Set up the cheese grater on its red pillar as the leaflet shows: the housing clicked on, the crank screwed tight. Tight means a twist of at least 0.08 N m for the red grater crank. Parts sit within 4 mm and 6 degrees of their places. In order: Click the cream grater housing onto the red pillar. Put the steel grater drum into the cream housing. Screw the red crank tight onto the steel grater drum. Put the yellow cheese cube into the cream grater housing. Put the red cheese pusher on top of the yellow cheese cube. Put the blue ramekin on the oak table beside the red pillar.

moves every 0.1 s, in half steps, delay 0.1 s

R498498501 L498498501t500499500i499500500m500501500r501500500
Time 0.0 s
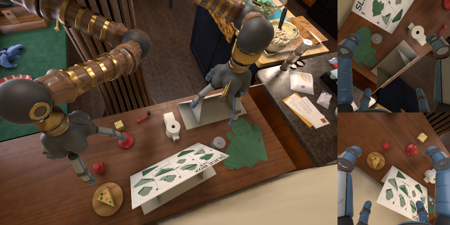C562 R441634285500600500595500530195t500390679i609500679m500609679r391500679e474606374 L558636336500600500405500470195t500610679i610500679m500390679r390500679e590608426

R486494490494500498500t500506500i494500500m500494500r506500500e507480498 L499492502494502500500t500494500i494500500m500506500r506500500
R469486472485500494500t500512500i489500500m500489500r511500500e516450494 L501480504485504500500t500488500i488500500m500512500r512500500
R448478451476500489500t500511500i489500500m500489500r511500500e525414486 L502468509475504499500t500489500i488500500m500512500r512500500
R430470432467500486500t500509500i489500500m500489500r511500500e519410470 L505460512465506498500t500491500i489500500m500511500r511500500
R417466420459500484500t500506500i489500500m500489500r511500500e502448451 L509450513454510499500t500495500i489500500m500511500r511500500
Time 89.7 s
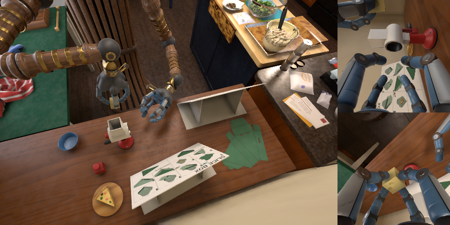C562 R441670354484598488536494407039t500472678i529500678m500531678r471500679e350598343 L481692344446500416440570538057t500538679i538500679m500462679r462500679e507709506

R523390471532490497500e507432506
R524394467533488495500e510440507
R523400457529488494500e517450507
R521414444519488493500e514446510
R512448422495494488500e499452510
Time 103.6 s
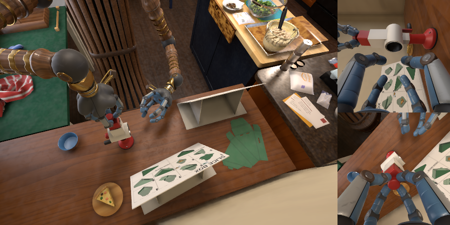C562 R448650320503600500535499406026t500478679i522500679m499524679r477500679e345586344 L481692344446500416440570538057t500538679i538500679m500462679r462500679e507708506

R504504499
R502500501499500502500
hold
hold
R498504501
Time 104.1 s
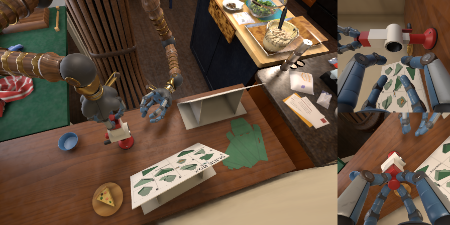C562 R449651320500600501535501406026t500478679i522500679m500524679r477500679e347586344 L481692344446500416440570538057t500538679i538500679m500462679r462500679e507708506

R498512501
R499514502
R499512502t500506497i491500496m501490495r509501496
R499506502t500502499i497500499m500497499r503500499
Rt500499500i501500500m500501500r499500500
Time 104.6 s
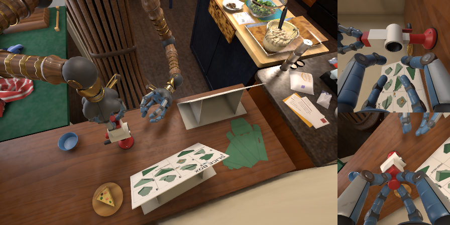C562 R449654320500600501535501406026t500478679i522500679m500524679r477500679e347588344 L481692344446500416440570538057t500538679i538500679m500462679r462500679e507708506

R497498503t500499500i501500500m500501500r499500500
Rt500498500i502500500m500502500r498500500
Rt500498500i502500500m500502500r498500500
Rt500494500i507500500m500505500r495500500
Rt500491500i509500500m500508500r491500500
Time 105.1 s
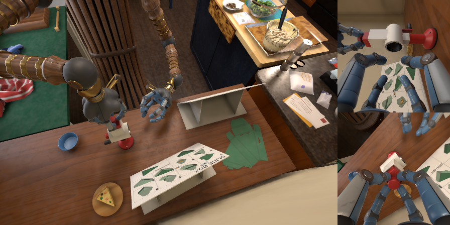C562 R449654320500600501535501406031t500476679i525500680m500527679r474500679e347588344 L481692345446500416440570538057t500538679i538500679m500462679r462500679e507708506

Ri508500499m500506500r493500500
hold
hold
Rt500499500
hold
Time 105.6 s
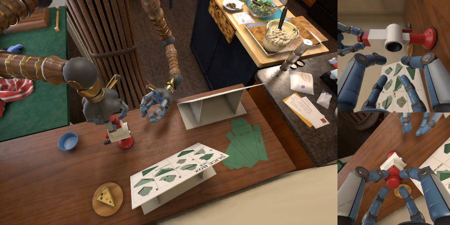C562 R449654320500600501535501406047t500466679i534500679m500534679r466500679e347588344 L481692344446500416440570538057t500538679i538500679m500462679r462500679e507708506

hold
R498472501 L507498525
R487448500t500498500i502500500m500503500r497500500 L519498549
R456448502499496502500t500492500i508500500m500508500r492500500e469474508 L529498571
R420466502501492504500t500487500i513500500m500513500r487500500e441480510 L530500582
R398482499501490504500t500484500i517500500m500517500r483500500e421492512 L526498574
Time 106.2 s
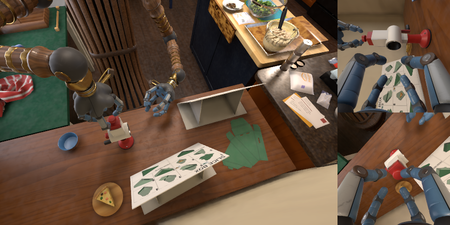C562 R442646319499600501537501407057t500461679i538500679m500538679r462500679e344584345 L487692356447500415440570538057t500538679i538500679m500462679r462500679e509706516

R390498497501490504500t500483500i518500500m500518500r482500500e416500515 L519498556
R389508495503488505500t500482500i518500500m500519500r481500500e418504518 L510500530
R393514496502488507500t500482500i519500500m500519500r481500500e421506521
R398526499502488507500i513500500e427514521
R404540501502488507500e431520522
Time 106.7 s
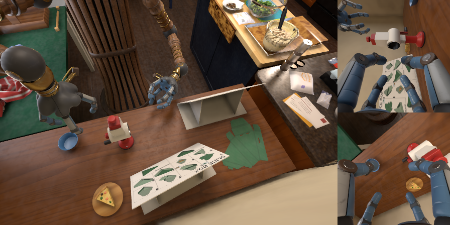C562 R410648318494600501548504412116t500432679i567500679m500567679r433500679e316584351 L490692366446500416440570538057t500538679i538500679m500462679r462500679e510702527

R413558500500488506500
R423572498500490506500
R438582499502490507500
R448590499502490507500e475542507
R454596501501490504500e477544508
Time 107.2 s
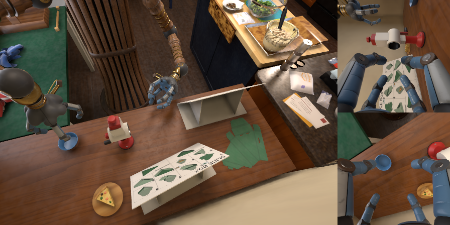C562 R391668317489599502556508418120t500430679i569500679m500570679r430500679e302594355 L490692366446500416440571538057t500538679i538500679m500462679r462500679e510702527

R456596500501490504500e481546507
R456596500501490504500e483548508 Le503500497
R458596500499492504500e483548508
R458594500499492504500e485546508 Le501500496
R460592501501490504500e490546507
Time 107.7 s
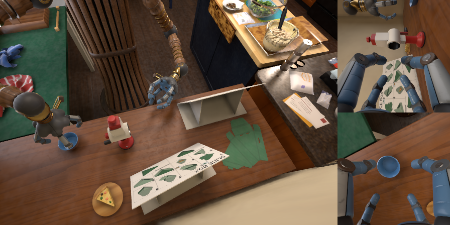C562 R379696317485599502563511423120t500430679i569500679m500570679r430500679e296607358 L490692366446500416440570538057t500538679i538500679m500462679r462500679e511702527

R467576499499492504500e494540507
R475558501499494504500e496532505
R487530502e497518503
R495508503e500506500
Re502500499
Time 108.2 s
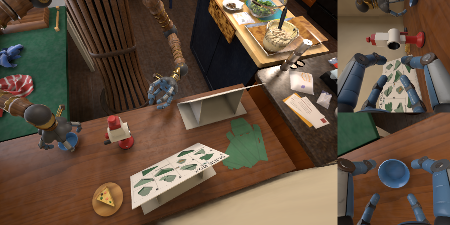C562 R373709316482598501566513426120t500430679i569500679m500570679r430500679e294613360 L490692366446500416440571538057t500538679i538500679m500462679r462500679e510702527

hold
R499502502
R498518501
R496532501
R491544502e502522501
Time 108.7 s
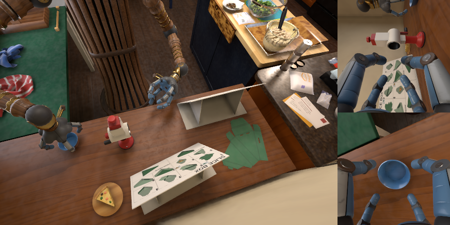C562 R372713316482598501566513426120t500430679i569500679m500570679r430500679e294616360 L490692366446500416440571538057t500538679i538500679m500462679r462500679e510701527

R489548501e501526502
R493544502e501524502
R493536502
R495522503
hold
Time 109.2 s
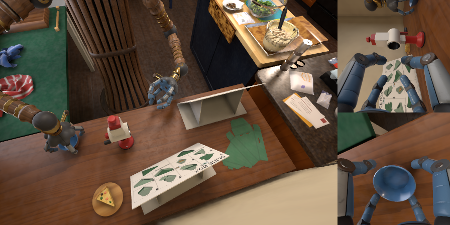C562 R370724316482598501566513426120t500430679i569500679m500570679r430500679e295621361 L490692366446500416440570538057t500538679i538500679m500462679r462500679e511702527

hold
Rt500503500i497500500m500497500r503500500
Rt500508500i492500500m500492500r508500500
Rt500512500i488500500m500488500r512500500
Rt500512500i488500500m500488500r512500500
Rt500512500i488500500m500487500r512500500
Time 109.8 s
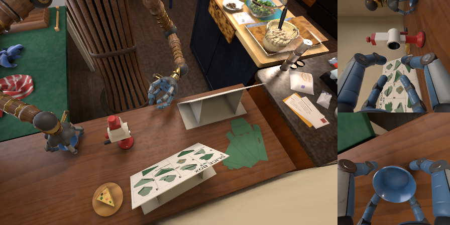C562 R370724316482598501566513426106t500438679i563500679m500563679r437500679e294621361 L490692366446500416440571538057t500538679i538500679m500462679r462500679e511702527

Ri492500500m500492500
Rt500502499i497500499m500497499r504500499
Rt500504498i492500498m500492497r509500497
R501498502t500507497i489500496m500488496r512500496
R502490501i489500497m500489497
R504480501
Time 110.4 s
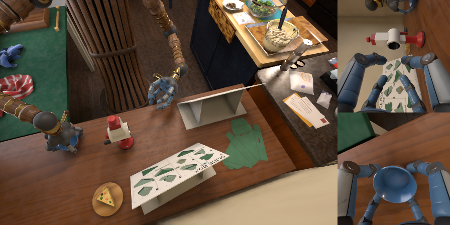C562 R370724316482598501566513426090t500445678i555500679m500555679r444500679e294621361 L490692366446500416440570538057t500538679i538500679m500462679r462500679e511702527

R506464502
R508452502
R508452502
R508460502e504478495
R504476501e506486495
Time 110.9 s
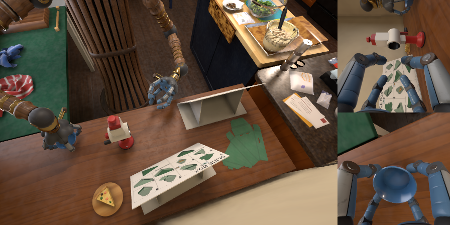C562 R372714316482598501566512426090t500445678i555500678m500555679r444500678e294616360 L490692366446500416440571538057t500538679i538500679m500462679r462500679e511702527

Re503492497
R499498502
hold
hold
hold
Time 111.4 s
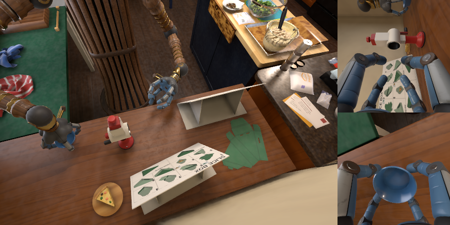C562 R372712316482598501566513426090t500446678i555500678m500555679r444500678e294614360 L490692366446500416440571538057t500538679i538500679m500462679r462500679e511702527

R501498502
hold
R501496502
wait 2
R501498502
R512490510500498500500 L504496514
R529476523500496500500 L514492531
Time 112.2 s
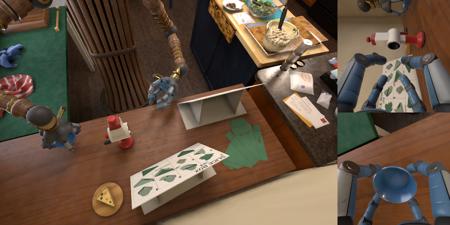C562 R373711317482598501567513427090t500446678i555500678m500555679r444500678e295614359 L490692366446500416440570538057t500538679i538500679m500462679r462500679e511702528

R548458537500494500500 L527488552
R565444548500494500500 L535486566e498474551
R574438555500492500500i490501498r510499498 L540484578e495470559
R576436555500492500500 L540482583e490470562
R576440555500492500500 L539482582e486472556
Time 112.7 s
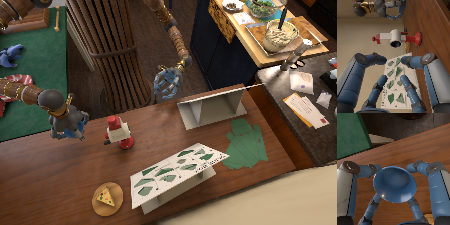C562 R391697329483598499571512431090t500446678i555500679m500555679r444500678e303609354 L499688385447500416440570538057t500538679i538500679m500462679r462500679e509695544

R576440553502492501500 L538482578e485474552
R580444553502492499500 L534486570e485478544
R585448550502492499500 L527488556e487482532
R588454547500490500500 L518490537e492488519
R594464542500490500500 L508494517
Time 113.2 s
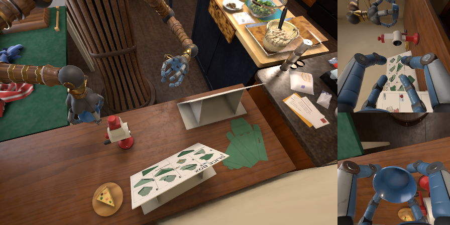C562 R413683343483598498577512437090t500446678i555500679m500555679r444500678e322602347 L508685401446500416440570538057t500538679i538500679m500462679r462500679e504688556

R599474539502490499500e602490478
R603480534502492499500e608494481
R604486530500492500500e610502486
R605494526498490499500e609502492
R605502524501490498500e609508498
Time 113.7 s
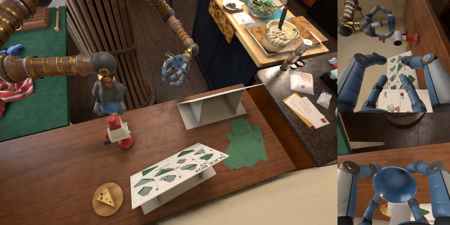C562 R442679352482598497582513444090t500446678i555500679m500555679r444499678e352601343 L508685401446500416440570538057t500538679i538500679m500462679r462500679e504688556

R606502521501490498500e607508504
R602516509499490498500e602516509
R593536490499490498500e590524512
R576554468499492498500e573532513 Le501504496
R556570450499494498500e552540513
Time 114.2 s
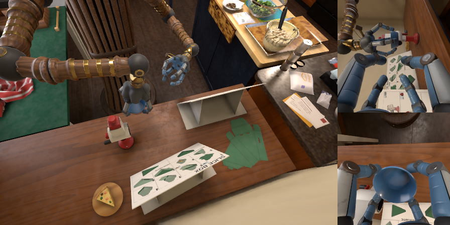C562 R470686351482598496586514452090t500446678i555500678m500555679r444499678e378606345 L508685401446500416440570538057t500538679i538500679m500462679r462500679e504688556

R537578438e538542511
R520580431499498496500e524546509
R504580428e510548507
R490578426497498497500e507540506
R484576441e498540506
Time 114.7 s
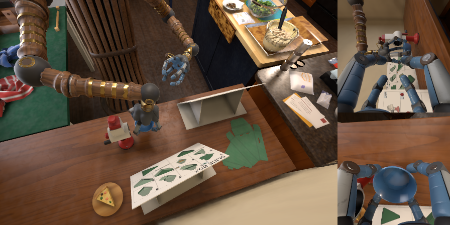C562 R476706335483598497587514453090t500446678i555500678m500555679r444499678e385615348 L508684401446500416440570538057t500538679i538500679m500462679r462500679e504688556

R483566464e496540505
R486546483t500505499r510501498e497526503
R491520495
R494500498
hold
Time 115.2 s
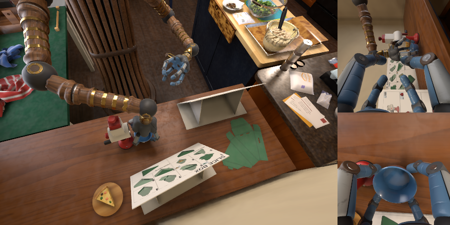C562 R473719328483599496588513454090t500446678i555500678m500555679r444500678e385623349 L508684401446500416440570538057t500538679i538500679m500462679r462500679e504688556

L498500501
hold
hold
R496498499 L496498501
hold
R496496501
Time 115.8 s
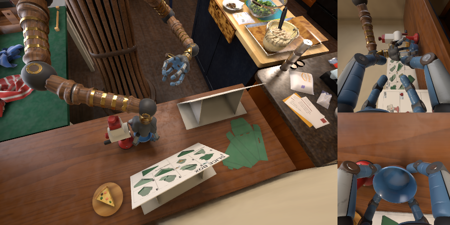C562 R473719328484599496588513454090t500446678i555500678m500555679r444500678e385623349 L508685401446500416440570538057t500538679i538500679m500462679r462500679e504689556

hold
hold
R496506501
R494516500
R494518500
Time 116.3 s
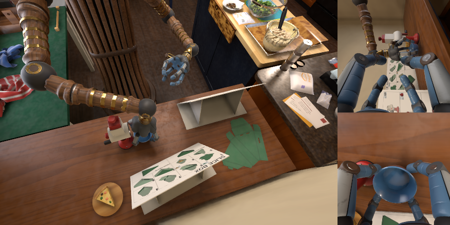C562 R473720328484599496588513454090t500446678i555500678m500555679r444500678e385624349 L508685401446500416440570538057t500538679i538500679m500462679r462500679e504689556

R494514500498502499500
R496512501
R498510501t500504499i492500498m500492498r508501498
Rt500501500i497500500m500497500r503500500
Rt500499500i501500500m500501500r499500500
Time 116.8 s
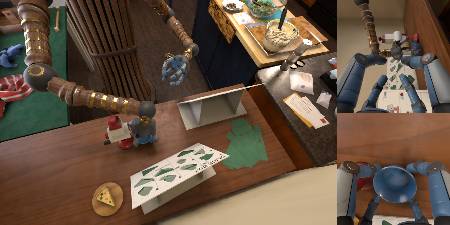C562 R472724327484599495587512453090t500445678i555500678m500555679r444500678e385626349 L508685401446500416440570538057t500538679i538500679m500462679r462500679e504688556

Rt500499500m500501500r499500500
Rt500498500i502500500m500502500r498500500
Rt500498500i502500500m500502500r498500500
Rt500494500i506500500m500506500r495500500
Rt500489500i511500500m500511500r489500500
Rr491500500
Rt500494500
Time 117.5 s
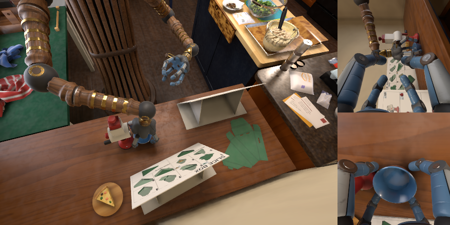C562 R472724327484599495587512453113t500434679i566500679m500566679r433499679e385626349 L508685401446500416440570538057t500538679i538500679m500462679r462500679e504689556

hold
hold
Rr499501500
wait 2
R501470502
R508444507e509470496
R524442519495502511500e549464510
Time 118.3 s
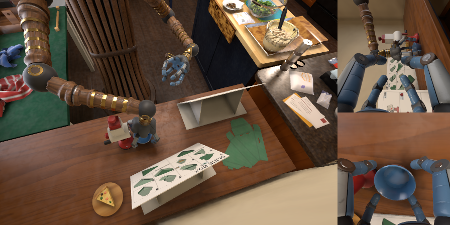C562 R473718328484599495587512453117t500432679i568500679m500568679r431500679e385623349 L508685401446500416440570538057t500538679i538500679m500462679r462500679e504688556

R537458538491506524500e595470530
R546484563487510536500
R539502582485510537500
R508480586
R473446580498500501500e478470483
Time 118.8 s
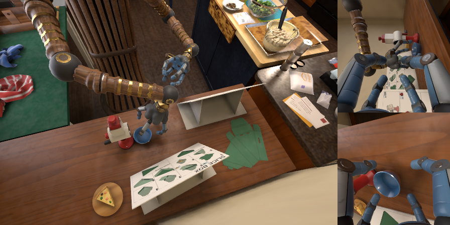C562 R481712345460591487579528445117t500432679i568500679m500568679r431500679e408619358 L509685401446500416440570538057t500538679i538500679m500462679r462500679e504689556

R448424570505496489500e435454460
R445420567509496484500
R449420567509496484500
R451422567511496484500
R451422567511496484500e426472476
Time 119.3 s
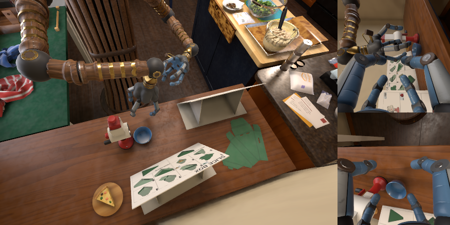C562 R469691363473596490585518450117t500432679i568500679m500568679r431500679e387609348 L508685401446500416440570538057t500538679i538500679m500462679r462500679e504689556

R450424565510498486500e431468480
R457434556510498488500
R467450542507498490500
R481472524
hold
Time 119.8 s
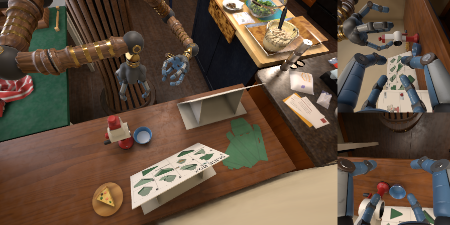C562 R460676376484599494587511453117t500432679i568500679m500568679r431500679e373603344 L508685401446500416440570538057t500538679i538500679m500462679r462500679e504689556

hold
R498500501502500501500
hold
hold
hold
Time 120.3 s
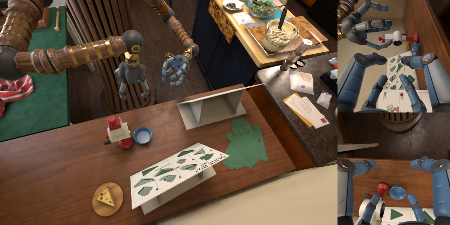C562 R460677376484599495587512453117t500432679i568500679m500568679r431500679e373603344 L508685401446500416440570538057t500538679i538500679m500462679r462500679e504689556

hold
hold
hold
hold
R498498501
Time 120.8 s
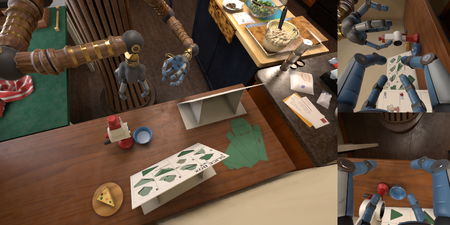C562 R460677376484599495587512453117t500432679i568500679m500568679r431500679e373603344 L508685401446500416440570538057t500538679i538500679m500462679r462500679e504689556

hold
hold
hold
hold
hold
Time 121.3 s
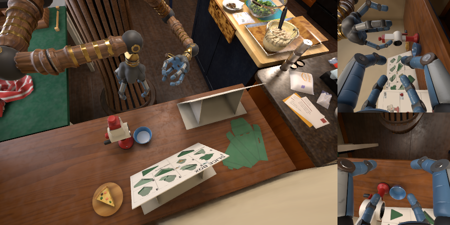C562 R460676376484599495587512453117t500432679i568500679m500568679r431500679e373603344 L508685401446500416440570538057t500538679i538500679m500462679r462500679e504689556

done
